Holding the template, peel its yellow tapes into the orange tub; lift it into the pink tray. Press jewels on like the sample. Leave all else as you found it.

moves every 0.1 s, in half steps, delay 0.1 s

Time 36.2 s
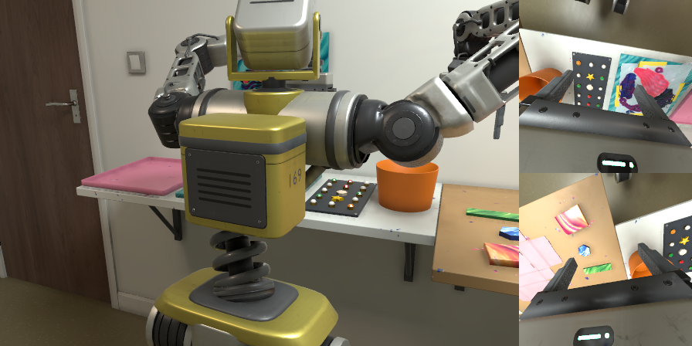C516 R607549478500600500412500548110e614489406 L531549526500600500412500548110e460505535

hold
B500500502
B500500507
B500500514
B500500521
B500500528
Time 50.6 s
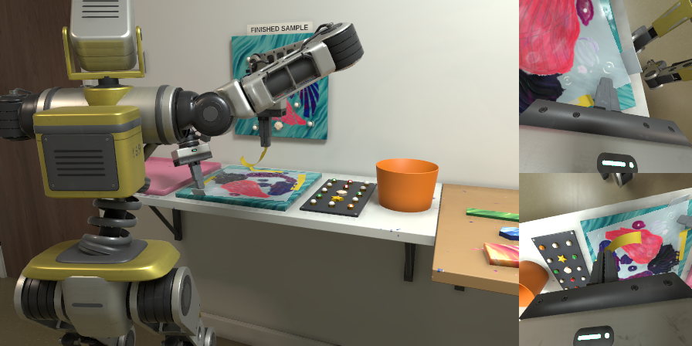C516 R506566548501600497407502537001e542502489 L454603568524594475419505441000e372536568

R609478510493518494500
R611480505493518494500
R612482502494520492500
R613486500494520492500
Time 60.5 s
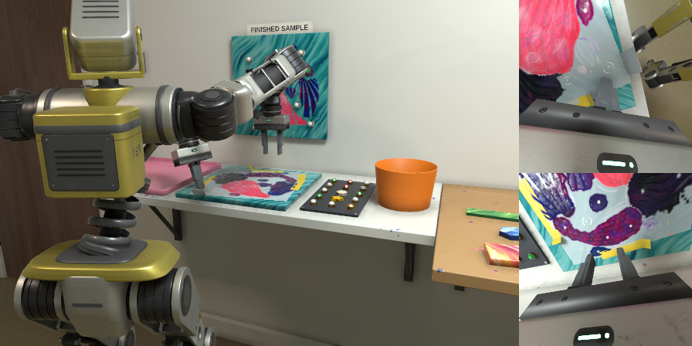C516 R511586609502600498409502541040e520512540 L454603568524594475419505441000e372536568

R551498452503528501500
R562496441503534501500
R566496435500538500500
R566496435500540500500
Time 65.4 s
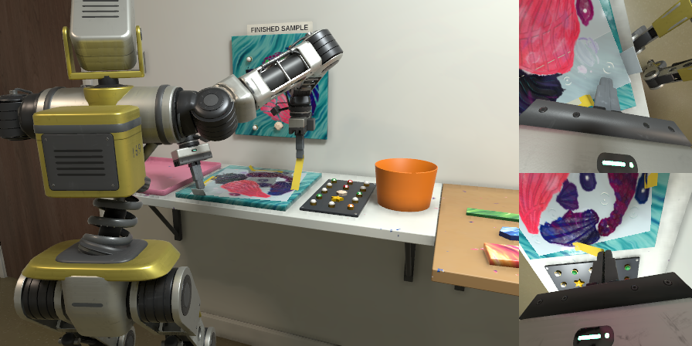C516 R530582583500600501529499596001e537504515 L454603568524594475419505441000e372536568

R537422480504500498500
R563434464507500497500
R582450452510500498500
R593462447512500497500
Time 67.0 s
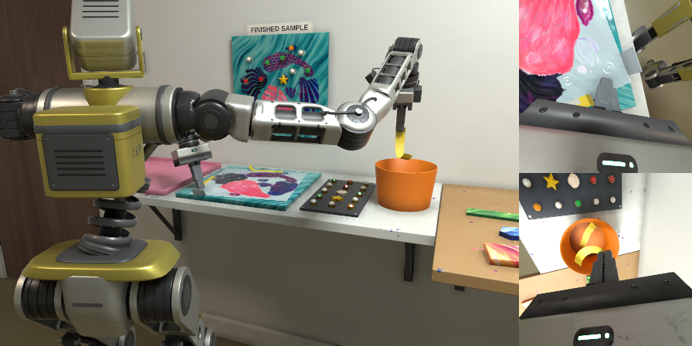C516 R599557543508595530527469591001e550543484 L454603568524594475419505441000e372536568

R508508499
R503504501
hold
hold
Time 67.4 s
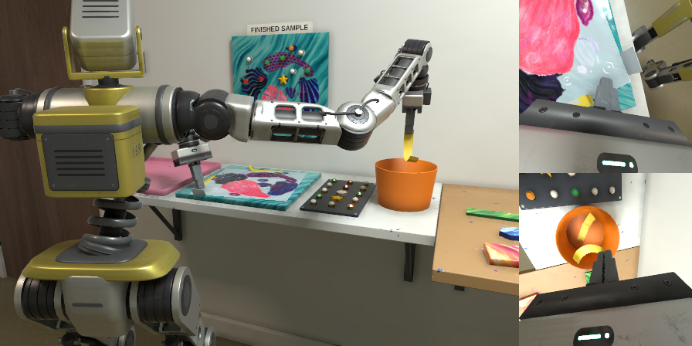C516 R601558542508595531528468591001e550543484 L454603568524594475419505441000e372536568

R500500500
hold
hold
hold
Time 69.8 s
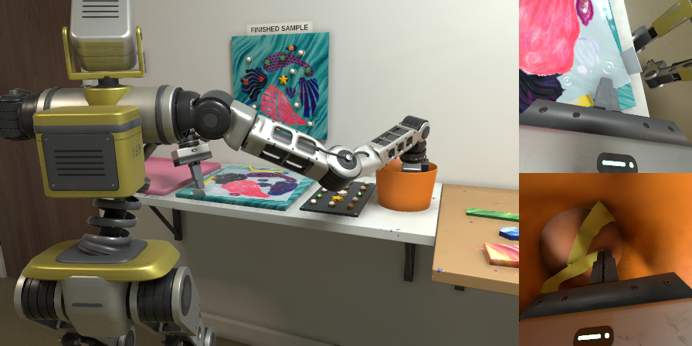C516 R604606546509595531528468591001e543567487 L454603568524594475419505441000e372536568

hold
hold
R500508500500500500523
hold
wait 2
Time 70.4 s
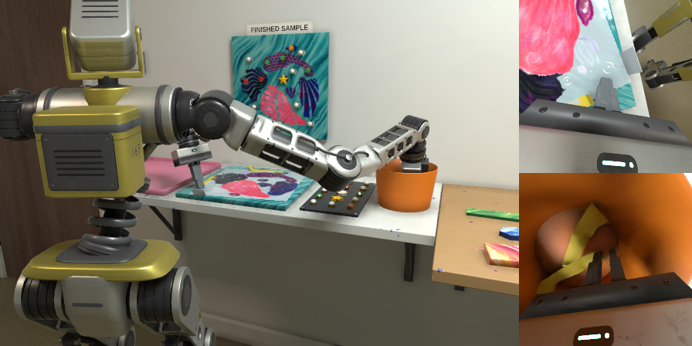C516 R605605546510594531527467590024e543567487 L454603568524594475419505441000e372536568

R501514502
R502514510
R503498512
R501470508
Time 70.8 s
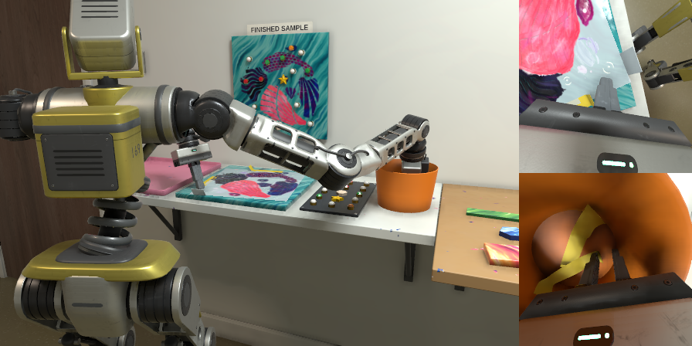C516 R605605547509595531527468591024e543567488 L454603568524594475419505441000e372536568

R500432500498500501500e511474506
R494402492492500501500e517458508
R490392487486500504500e522440510
R486390482481500506500
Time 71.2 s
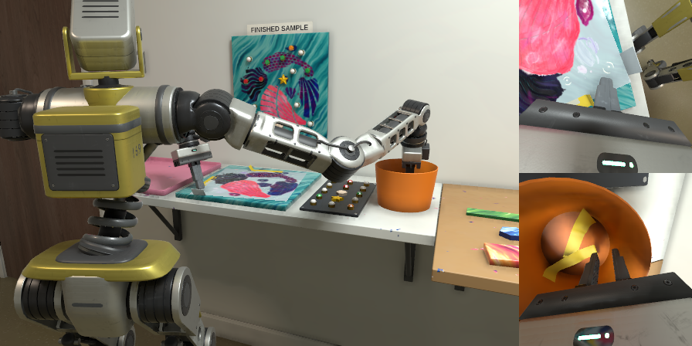C516 R604593547508596528528471591024e545561489 L454603568524594475419505441000e372536568

R485404480481500506500e520418502
R488424481483500507500
R493452488489500505500
R498480494
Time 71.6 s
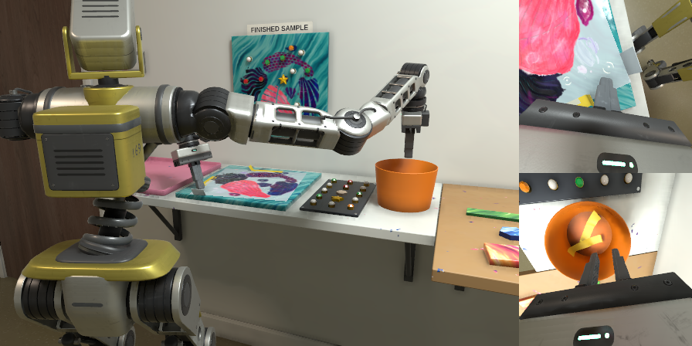C516 R602573543505599515529484594024e549546490 L454603568524594475419505441000e372536568

R500498500
hold
hold
hold
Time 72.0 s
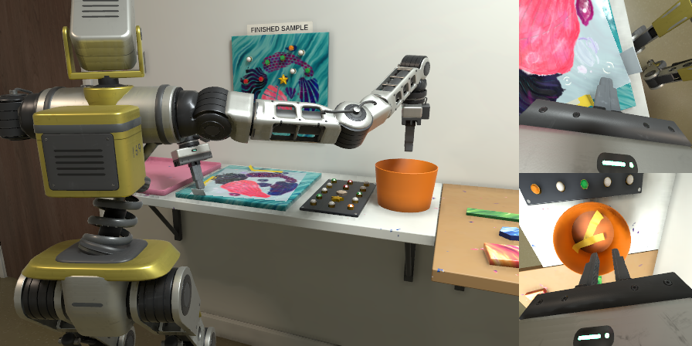C516 R601570543504599514529486595024e550544491 L454603568523594475419504441000e372536568

R477502518500492500516e502494490
R453500537497480499500e501496491
R429500554497470497500e501498497
R414500565497466497500e501498506
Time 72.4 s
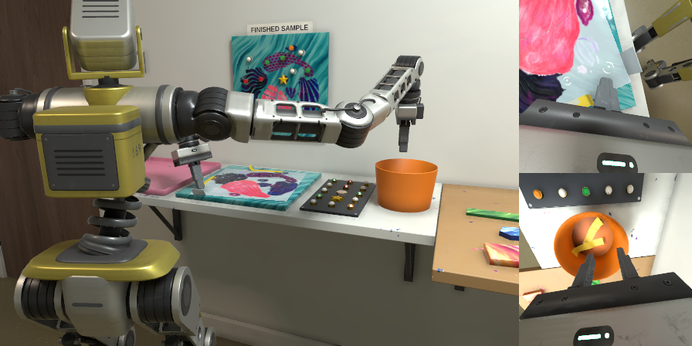C516 R596570546504599513522487597040e550543490 L454603568523594475419505441000e372536568

R407504568495464498500e498504520
R408506570497462497500e497508534
R409510571497460497500e493514540
R408514570497462497500e492512547
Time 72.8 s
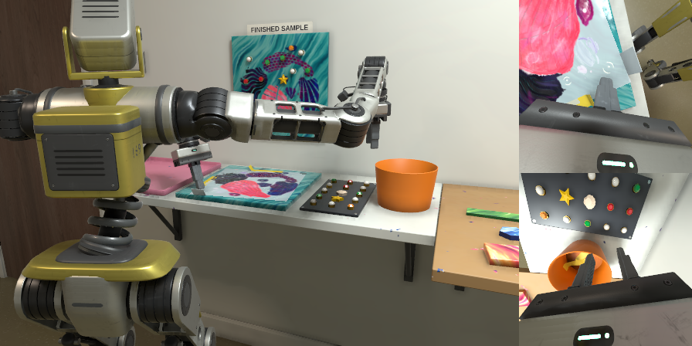C516 R575570562503599510492490599040e549545496 L454603568523594475419504441000e372536568

R408518570496462500500e488512553
R410522569496462500500e485510552
R410524569497464499500e483508557
R410524569497464499500e479510557
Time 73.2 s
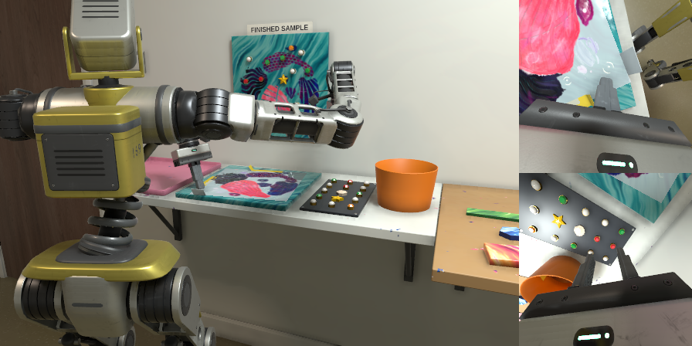C516 R558574574502600508468493595040e547546504 L454603568523594475419504441000e372536568

R410524569497462499500e475506563
R412524568496462500500e468506568
R412524568496464500500
R412524568497464499500e458504570
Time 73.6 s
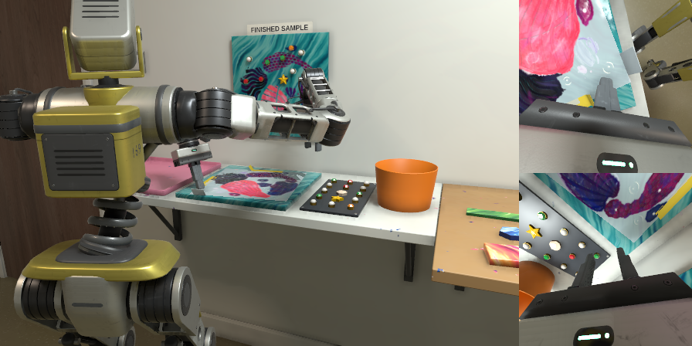C516 R539579589501600506444496583040e541548518 L454603568523594475419505441000e372536568

R412524568497462499500e455496567
R411524566497462499500
R409526567497464499500
R410526569498464501500
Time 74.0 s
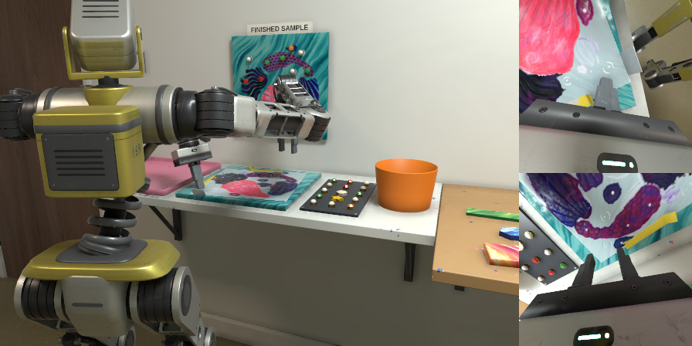C516 R520584603501600503423499564040e531548533 L454603568523594475419504441000e372536568

R412524568498464501500
R413522565498464501500
R423520559498468501500
R438518548498474501500
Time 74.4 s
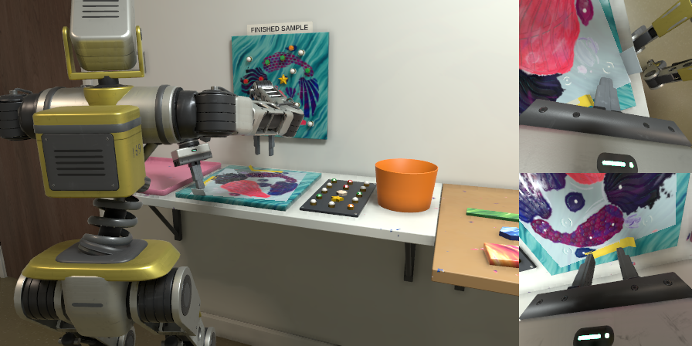C516 R501589617500600501409499542040e515547547 L454603568523594475419504441000e372536568

R464520528498484501500
R488520512500494500500
R501516502
R502512499
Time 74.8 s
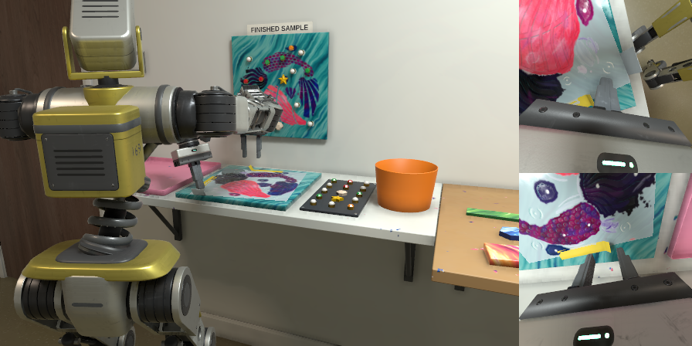C516 R492593624500600500404500529040e503545553 L454603568524594475419505441000e372536568

hold
hold
hold
R497520499
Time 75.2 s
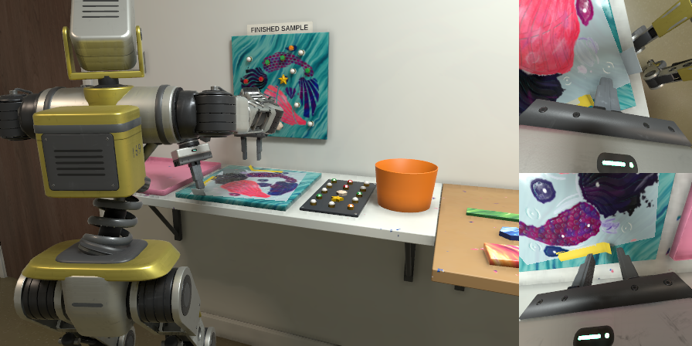C516 R492594624500600500404500530040e504546553 L454603568524594475419505441000e372536568

R495540498
R497542499
R498530501
R500516500
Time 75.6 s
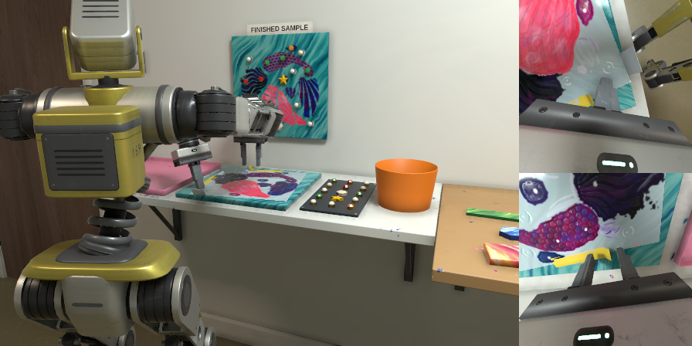C516 R492601623500600500405500530040e503550552 L454603568523594475419504441000e372536568

hold
hold
R501500502500500500460
hold
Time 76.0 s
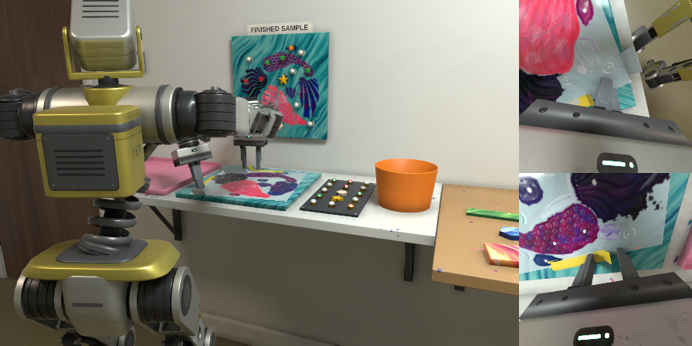C516 R491602623500600500405500530040e503550552 L454603568524594475419505441000e372536568

hold
hold
R502498499
R510482498
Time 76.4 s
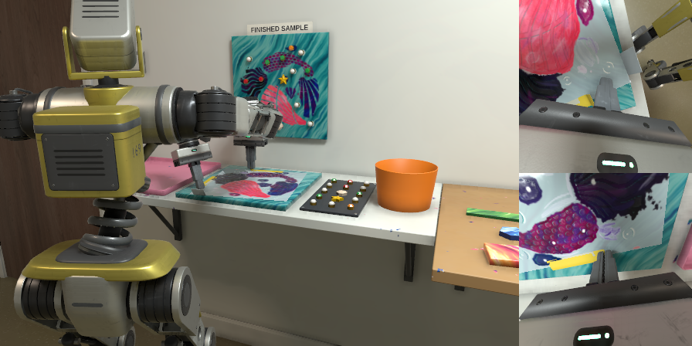C516 R491602623500600500405500530001e503550552 L454603568524594475419505441000e372536568

R517464495
R519452494
R519448494
R521448493
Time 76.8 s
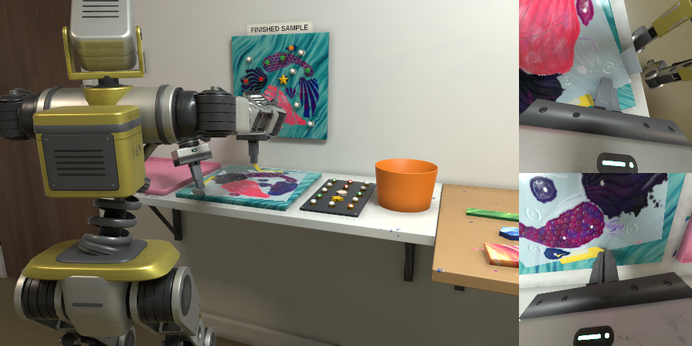C516 R494595622500600501405500530001e506547551 L454603568524594475419505441000e372536568

R521446493
R521446493
R519442494
R518432490500502500500
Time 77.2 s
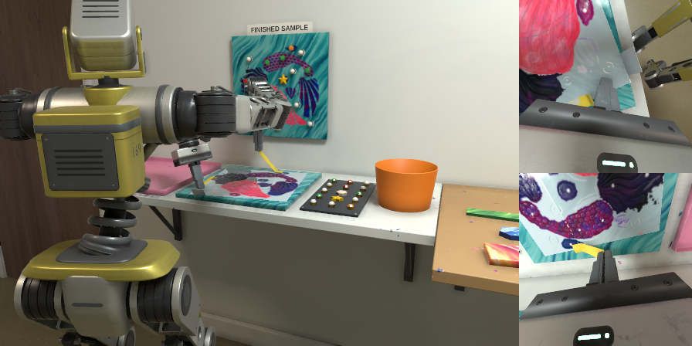C516 R499584621500600500405500530001e510542551 L454603568524594475419504441000e372536568

R523424484501506502500
R544432466503510503500e555470470
R569450447505516502500e583472445 Le498504501
R581466435506520504500e591482429
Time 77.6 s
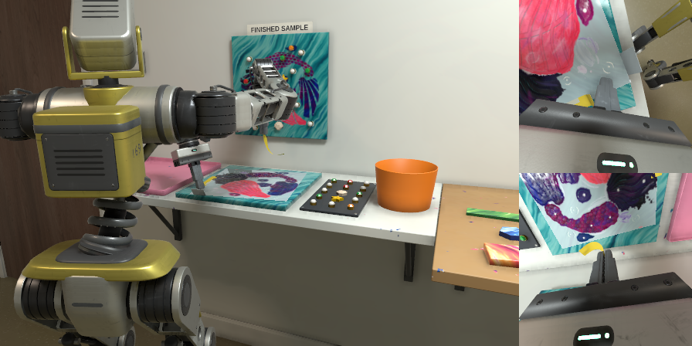C516 R505569617499600502406498533001e516535548 L454603568524594475419505441000e372536568

R582474432504520505500e580490427
R584478432504520505500
R584480432504520505500
R587482433507520506500
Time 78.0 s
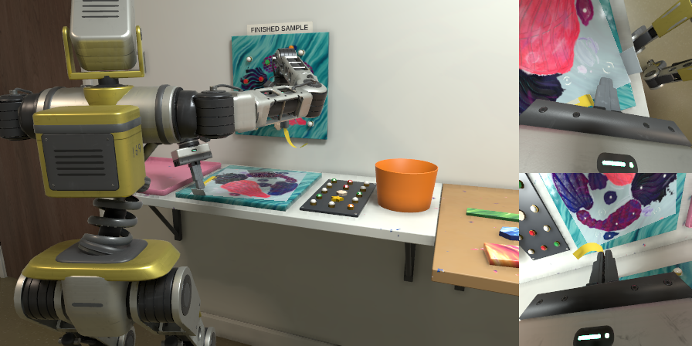C516 R524562601497600507413494548001e536533528 L454603568524594475419505441000e372536568

R587484433505520507500
R586486431505520507500
R584488432505520507500
R586488431504520505500
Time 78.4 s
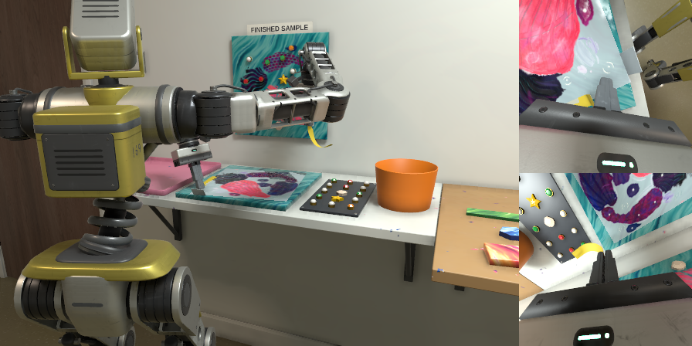C516 R543559586494599513421487560001e545533511 L454603568524594475419504441000e372536568

R587492433504520505500
R587494433505522507500
R586496431505522507500
R586496431505520507500
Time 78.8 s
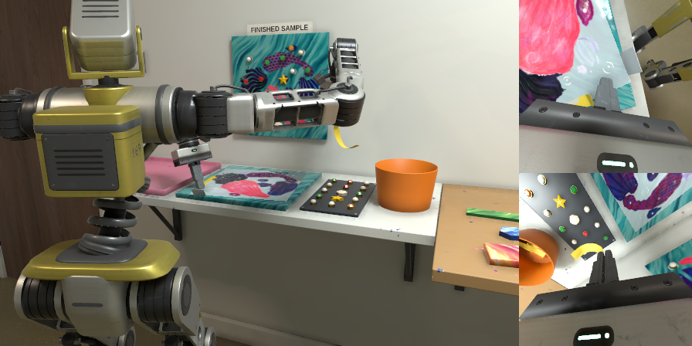C516 R561557572492598517432482571001e549533497 L454603568524594475419505441000e372536568

R586498431505520507500
R586500431503520507500
R586502431504520509500
R587504433504520509500
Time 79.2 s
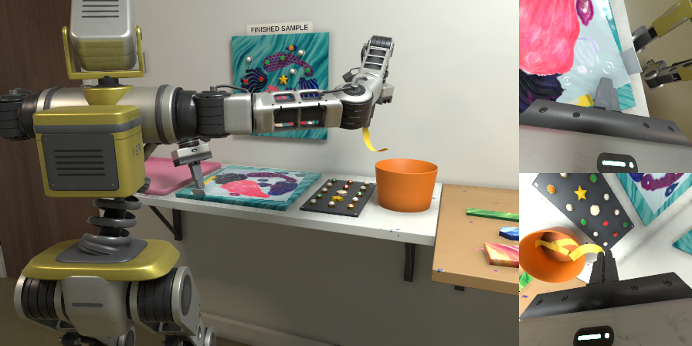C516 R579556557489597522444475579001e550533488 L454603568524594475419505441000e372536568

R585504434505520507500
R573504443504516505500
R558502453502514506500
R531508476
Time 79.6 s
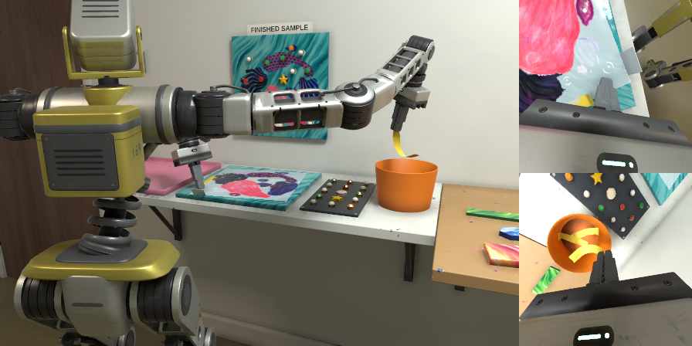C516 R594557544487595527455470584001e550532487 L454603568524594475419505441000e372536568

R510510493
hold
R501502502
hold
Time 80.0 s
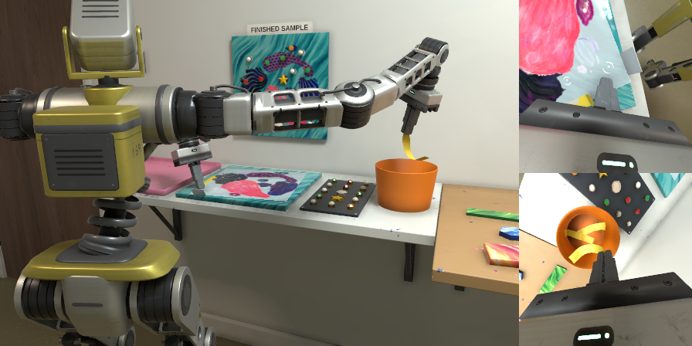C516 R598558541486595528458469586001e550532488 L454603568524594475419505441000e372536568

hold
hold
R501504502
R500524500
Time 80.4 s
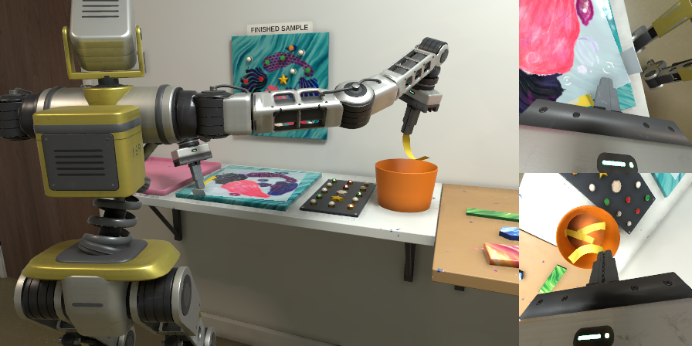C516 R598558541487595528458469586001e550532488 L454603568524594475419505441000e372536568

R501550497
R504576494
R508590492
R511590485
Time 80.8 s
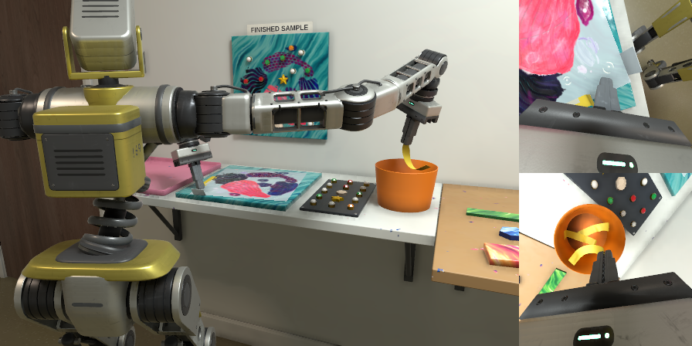C516 R599568541487595527458470586001e550533484 L454603568524594475419505441000e372536568

R516582476
R517566473
R516552476
R505542496
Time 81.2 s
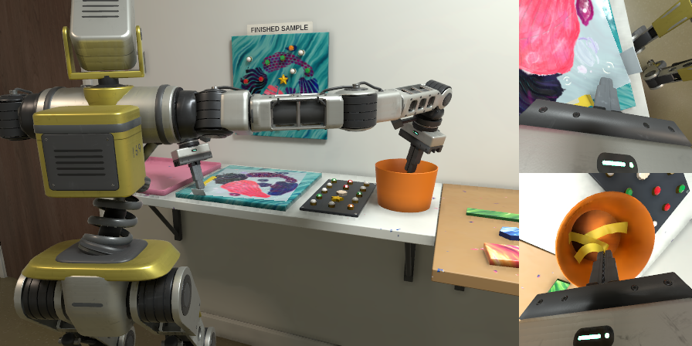C516 R602585536486595527458469586001e550533480 L454603568524594475419504441000e372536568

R494536518
R485532537
R481532543
R483538538
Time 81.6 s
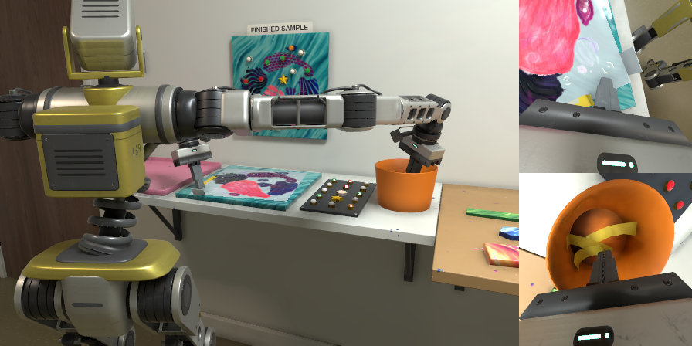C516 R601593539487595528458469586001e550535481 L454603568524594475419505441000e372536568

R489542526
R494544516
R496542510
R498534505
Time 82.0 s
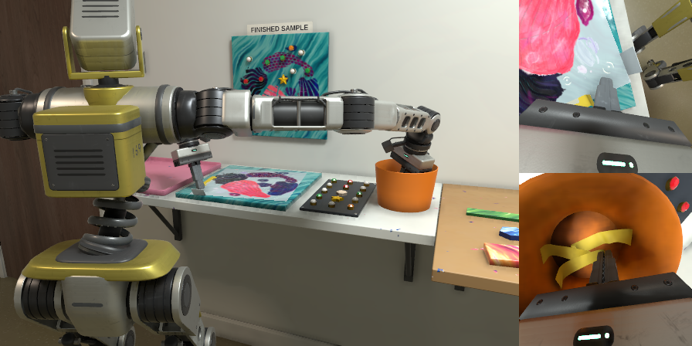C516 R598601545486595528458469586001e550537485 L454603568524594475419504441000e372536568

R500522504
R500512500
hold
hold
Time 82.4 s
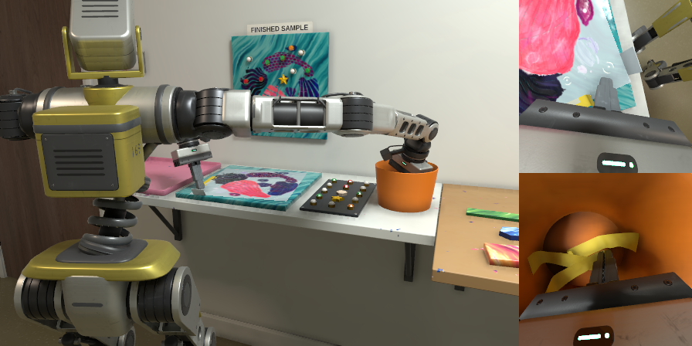C516 R598606545487595528458469586001e550538486 L454603568524594475419505441000e372536568

R500508500498500501523
hold
hold
hold
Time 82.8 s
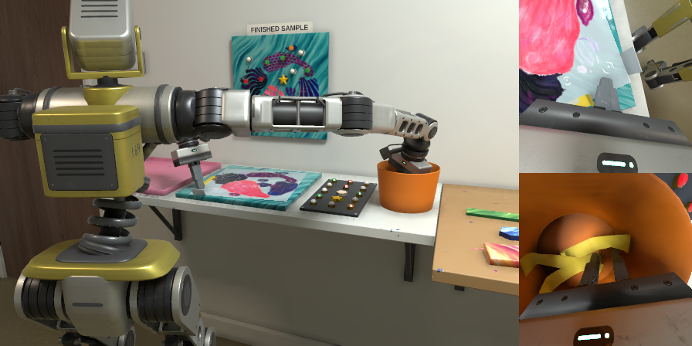C516 R598605546487595528458469585023e550538486 L454603568524594475419505441000e372536568

R501514497
R496512506
R493506514
R494482516
R496452510
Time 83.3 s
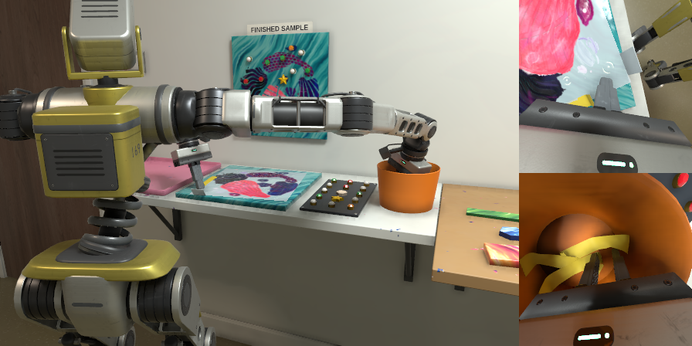C516 R597605547487595527459470586024e550538487 L454603568524594475419505441000e372536568

R500416496497500497500
R505398485491500495500
R508392479486500493500
R510396476482500493500
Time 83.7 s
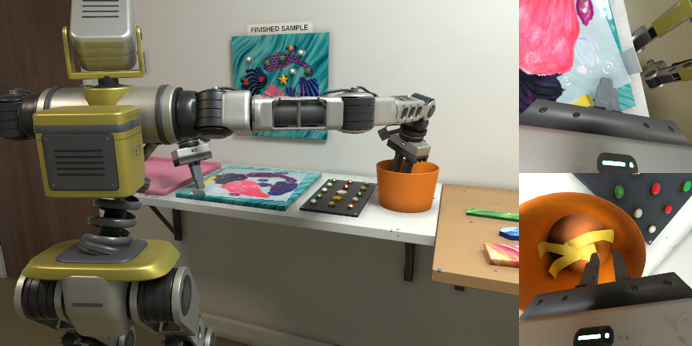C516 R597587546489597523458474587024e550535484 L454603568524594475419504441000e372536568

R507414480484500494500
R505436485487500495500
R502466490
R501490497
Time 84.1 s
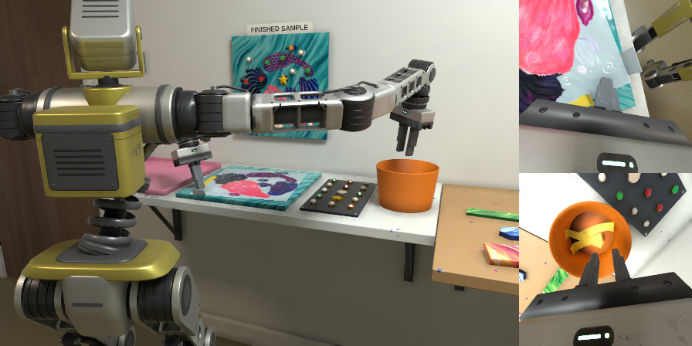C516 R599571542493599514457484589024e550534487 L454603568524594475419504441000e372536568

hold
hold
hold
hold
R475500508498504501516 L498494501
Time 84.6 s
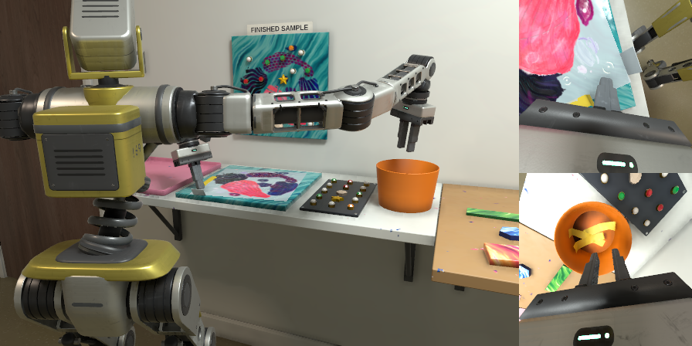C516 R599570541494599513457486589024e550534488 L454603568523594475419504441000e372536568

R446500516498508501500 L500478500
R420500521497512499500 L505464496506504498500
R401500523496514502500 L509460492514506496500
R393500528496516502500 L514472492519508494500
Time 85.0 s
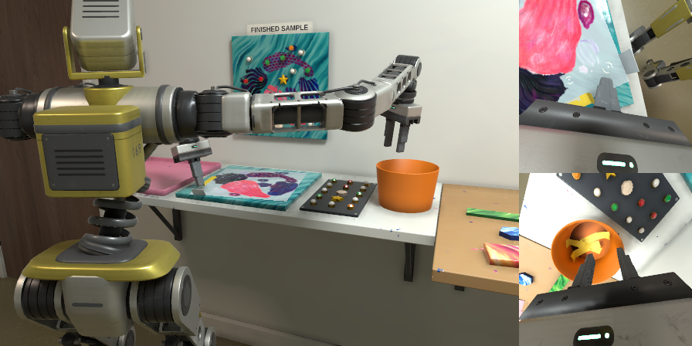C516 R589570544495599512461487591040e550533482 L454599568523594476419505442000e371533568

R393500530496516502500 L516488491524510494500
R395500534496516502500 L518498490524512494500
R396496538498516501500 L519498490525512493500
R396496542498516501500 L518500490524512496500
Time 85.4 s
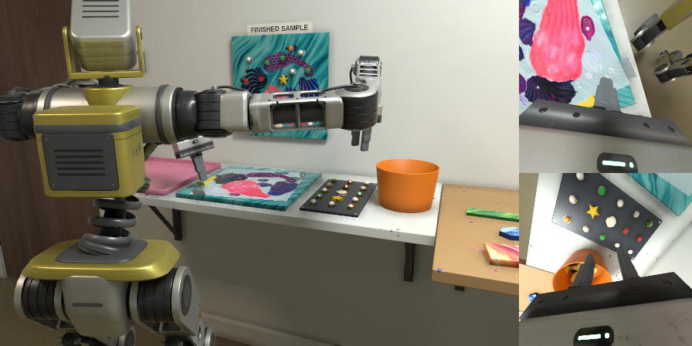C516 R567570551496599510472490595040e550532478 L457595566526596489415517450000e372528568

R397496544496516502500 L517498488524512496500
R400496545496516502500 L518498490524512496500
R400496545496516502500 L516498491524510496500
R399500543498516501500 L517498488525510498500
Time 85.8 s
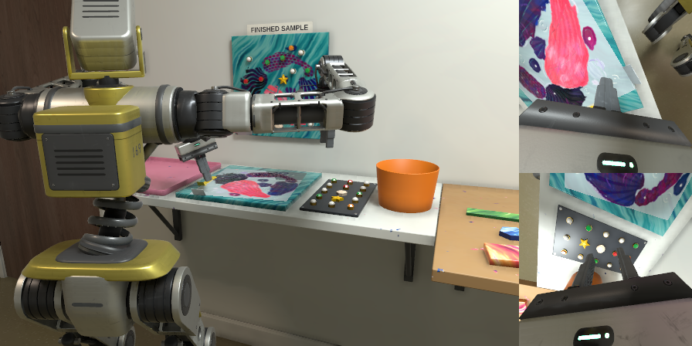C516 R545569560497600508483492598040e550534486 L461595564529596505412528462000e376523567

R398504541498516501500e493510566 L517498488525510498500
R398508537498516501500e488508568 L518498490525512498500
R397514533496516502500e484508570 L518496490525512498500
R394520528496516502500 L517498488526510500500
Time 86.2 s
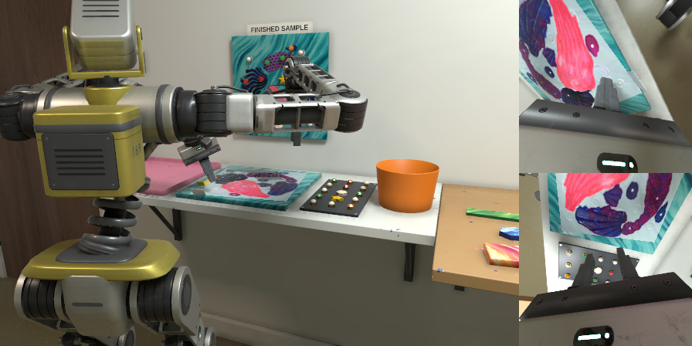C516 R523569568498600506495494600040e549537501 L465594562531593520410536475000e381519565

R395522525498516501500 L518498490526510500500
R396528520497516499500 L517496488526510500500
R397532518497516499500 L519496488527510502500
R397534513498514501500 L523498477525510502500e550482474
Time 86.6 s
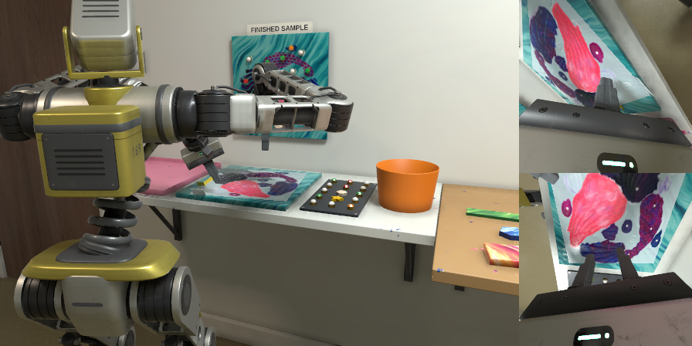C516 R498575574499600504508497600040e541541520 L469593559534587537409540491000e390515561

R399536513498514501500 L529500466520508502500e553494475
R398538511498514501500 L534506453513504501500e551524483
R396538512498514501500 L533510451e539552494
R396538512497514499500 L509510485e501552513
